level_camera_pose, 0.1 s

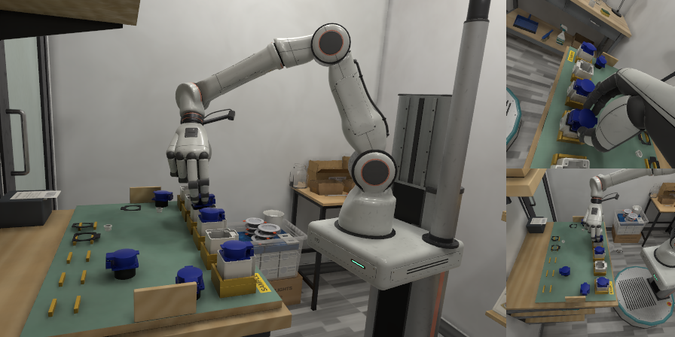R -128 260 924, 8 100 1, 6 0 -100, 37, tips 22 38 177, 34 97 177, 9 96 177, -15 61 79, -31 60 72. Base. Camera 380, 1 19 98, 100 -5 0
R468565481508600501506500400037t500500500i500500500m500500500r500500500l500500500 B500500500

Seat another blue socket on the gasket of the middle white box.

R468566481504600499506499400022t501521495i499490498m500491497l501500500
